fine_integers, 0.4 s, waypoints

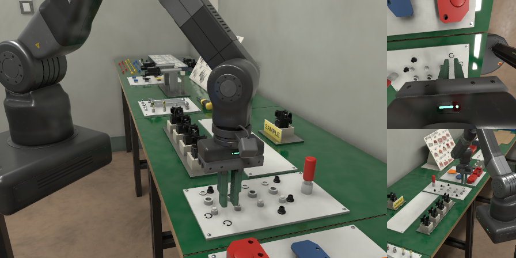R 103 -501 57, 0 0 -100, -74 67 0, 12. Base. Camera -393 -738 406, 79 50 -35, 54 -84 0
10293,-50140,5665,12797,-28665,-28,1159,0,0,0

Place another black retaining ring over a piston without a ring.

10274,-50075,5226,17159,-26296,-45,2259,-16,-6,0
